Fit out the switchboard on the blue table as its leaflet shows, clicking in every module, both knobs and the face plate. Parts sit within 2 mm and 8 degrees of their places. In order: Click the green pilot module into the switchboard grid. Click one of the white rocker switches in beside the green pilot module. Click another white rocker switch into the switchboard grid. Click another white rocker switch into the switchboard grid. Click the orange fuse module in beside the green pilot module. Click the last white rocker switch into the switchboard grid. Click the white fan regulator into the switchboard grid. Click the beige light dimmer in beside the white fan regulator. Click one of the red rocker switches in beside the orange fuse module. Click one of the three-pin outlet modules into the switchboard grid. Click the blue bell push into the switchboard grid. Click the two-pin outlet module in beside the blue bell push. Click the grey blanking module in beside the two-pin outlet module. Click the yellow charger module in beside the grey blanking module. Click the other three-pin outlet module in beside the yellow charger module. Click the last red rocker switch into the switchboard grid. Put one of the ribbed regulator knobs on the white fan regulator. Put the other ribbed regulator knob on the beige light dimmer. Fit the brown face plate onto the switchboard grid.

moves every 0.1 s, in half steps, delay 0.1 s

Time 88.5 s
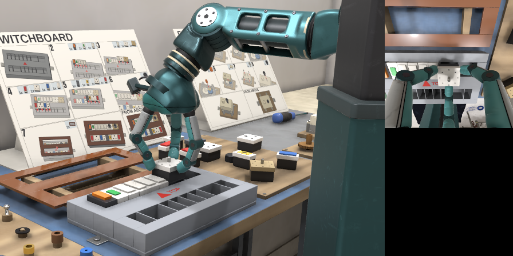C513 R492571474499600502594500535047t500467652i529517652m476514651e565504445

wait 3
R500500500t500507498i491495497m506497498
Rt500501500i499500500m501500500
Rt500499500i501500500m499500500
Rt500499500i501501500m499501500
Rt500498500i501501500m498501500
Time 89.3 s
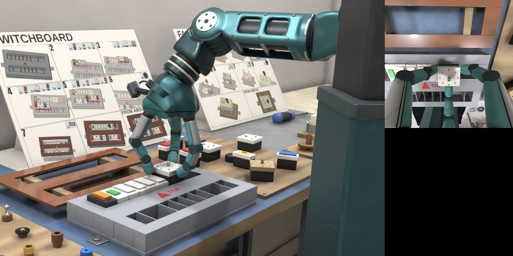C513 R491572474499600502594500535050t500465652i530518652m475515652e564504445

Rt500498500i502501500m498501500
Rt500497500i503501500m497502500
Rt500498500i502501500m495503500
Rm495503501
hold
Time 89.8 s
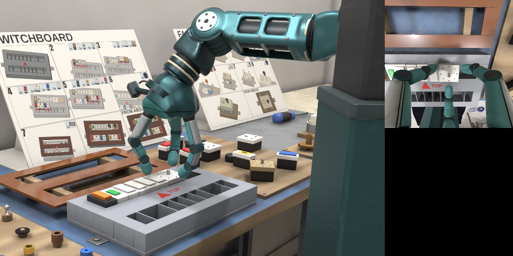C513 R491572474499600502594500535058t500462652i533519652m470517652e564504445

R500494500m497501500
R500484500
R500478500499500498500t500506500i495497500m505497500
R500480500496500497500t500511500i491495500m510494500
R500486500t500512500i490494500
